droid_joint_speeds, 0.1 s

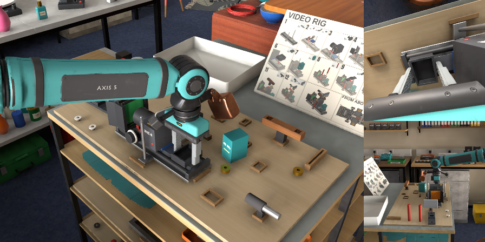R joints 34 -6 108 0 77 -17, 499 -299 56, 0 0 -100, 30 95 0, 55. Base. Camera -151 -637 665, 73 39 -57, 47 -88 -1

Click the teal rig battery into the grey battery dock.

[0.02, 0.03, -0.27, 0.00, 0.25, 0.03, 0.50, 0.000, 0.000, 0.00]
